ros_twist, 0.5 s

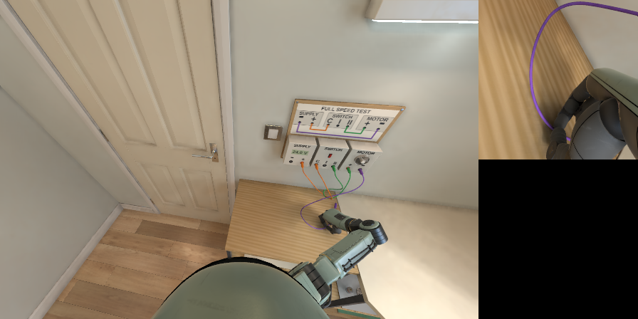R 473 -456 4, 6 -12 -99, 89 45 0, 0, tips 22 47 130, 25 63 132, 8 54 76, -14 51 67. Base. Camera 112 0 854, 71 1 -70, 2 -100 0

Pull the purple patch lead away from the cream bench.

twist: {linear: {x: -0.100, y: 0.117, z: 0.002}, angular: {x: 0.00, y: 0.00, z: 0.00}}
gripper: {position: 0.000}
thumb: {thumb_x: 0.002, thumb_y: 0.005, thumb_z: -0.003}
index: {index_x: 0.002, index_y: -0.004, index_z: -0.003}
middle: {middle_x: 0.000, middle_y: 0.000, middle_z: 0.000}
ring: {ring_x: 0.000, ring_y: 0.000, ring_z: 0.000}
cmd_vel: {linear: {x: 0.000, y: 0.000}, angular: {z: 0.000}}
